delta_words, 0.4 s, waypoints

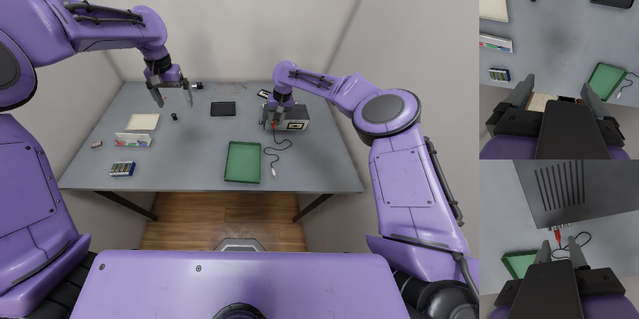R 160 510 531, 0 100 0, 100 0 -2, 36. L -226 368 472, 0 100 0, 100 0 -1, 94. Camera 611, 0 84 54, 100 0 0

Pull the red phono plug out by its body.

R left 1 down 32 away 5 tipaway 0 close 10 L right 0
